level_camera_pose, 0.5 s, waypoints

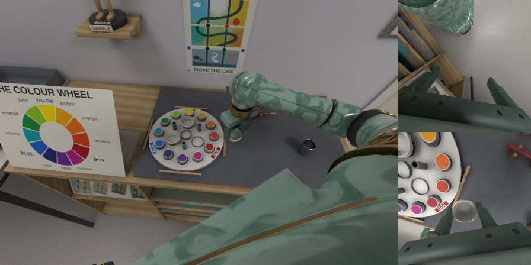R 122 523 359, -1 100 -1, 87 1 50, 52. L -327 722 -56, -3 99 10, -77 4 -63, 110. Base. Head -30 55. Camera 1427, 0 82 57, 100 0 0
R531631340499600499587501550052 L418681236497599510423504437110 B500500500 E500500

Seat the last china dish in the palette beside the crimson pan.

R502631341499600500563501578042 E501500
